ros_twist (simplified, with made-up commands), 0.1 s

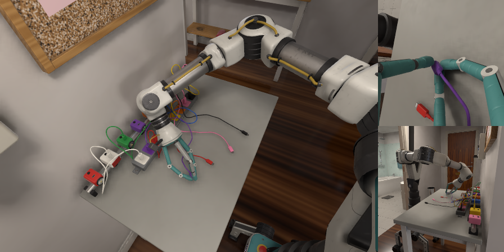R 436 -58 16, -64 27 -72, 66 -28 -69, 8, tips 0 -19 199, 5 2 201, -8 1 201. Base. Camera 277 201 681, 32 -53 -79, -88 -47 -4

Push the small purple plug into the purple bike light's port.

twist: {linear: {x: 0.000, y: 0.000, z: 0.000}, angular: {x: 0.00, y: 0.00, z: 0.00}}
gripper: {position: 0.022}
thumb: {thumb_x: 0.000, thumb_y: -0.035, thumb_z: 0.005}
index: {index_x: 0.049, index_y: 0.028, index_z: -0.005}
middle: {middle_x: -0.044, middle_y: 0.039, middle_z: -0.005}
cmd_vel: {linear: {x: 0.000, y: 0.000}, angular: {z: 0.00}}
